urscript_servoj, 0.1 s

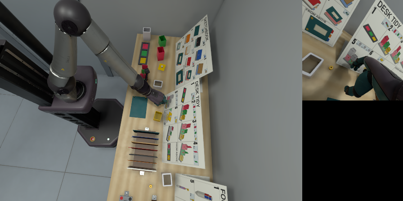R joints -18 34 -18 120 17 -8 3, 526 2 64, 0 0 -100, 97 -26 0, 58, tips 15 11 124, 24 83 126, 6 83 125, -10 41 66, -21 39 60. Torso joints 671. Base. Camera 481 -316 881, 1 36 -93, 100 1 1
servoj([-0.3198, 0.5952, -0.3188, 2.0890, 0.3003, -0.1394, 0.0598])
rq_move(102)
set_thumb([0.015, 0.011, 0.124])
set_index([0.024, 0.083, 0.126])
set_middle([0.006, 0.083, 0.125])
set_ring([-0.010, 0.041, 0.066])
set_little([-0.021, 0.039, 0.060])
set_torso([0.671])
set_base([0.000, 0.000, 0.0000])

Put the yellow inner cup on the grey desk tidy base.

servoj([-0.2786, 0.5863, -0.2987, 2.0869, 0.2774, -0.1360, 0.0544])
rq_move(111)
set_thumb([0.015, 0.013, 0.124])
set_index([0.024, 0.080, 0.126])
set_middle([0.006, 0.080, 0.125])
set_little([-0.021, 0.039, 0.059])
